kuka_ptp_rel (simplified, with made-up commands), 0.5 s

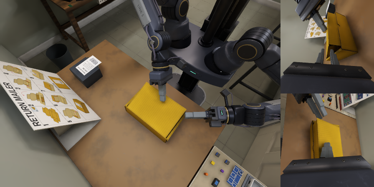R joints 7 42 43 114 -86 23 -4, 470 58 123, 42 52 -75, 86 3 50, 0. L joints 89 86 86 125 -65 24 -120, 457 178 110, 61 -76 -21, -28 4 -96, 19. Torso joints 516. Base. Camera 713 165 643, -33 -33 -88, -68 74 -2

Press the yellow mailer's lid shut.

R: PTP_REL {A1 -0.84, A2 2.91, A3 -3.12, A4 2.31, A5 -14.53, A6 -1.28, A7 13.08}
R: GRIP(0.2)
L: PTP_REL {A1 -5.13, A2 -12.66, A3 2.60, A4 -3.88, A5 8.10, A6 6.76, A7 17.58}
L: GRIP(0.2)
